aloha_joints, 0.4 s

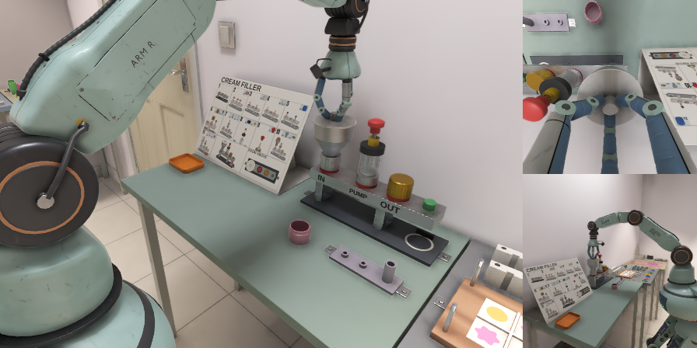R joints 22 40 58 2 75 -60, 578 -228 259, 0 -1 -100, 79 61 0, 19, tips 0 -17 147, 16 9 147, -15 9 147. Torso joints 285. Base. Camera -219 -379 519, 81 35 -48, 40 -92 0
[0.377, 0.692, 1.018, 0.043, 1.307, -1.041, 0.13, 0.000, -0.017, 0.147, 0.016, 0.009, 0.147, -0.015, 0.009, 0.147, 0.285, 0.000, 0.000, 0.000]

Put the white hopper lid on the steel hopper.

[0.379, 0.670, 1.025, 0.043, 1.321, -1.043, 0.23, 0.000, -0.023, 0.147, 0.021, 0.012, 0.147, -0.021, 0.012, 0.146, 0.285, 0.000, 0.000, 0.000]
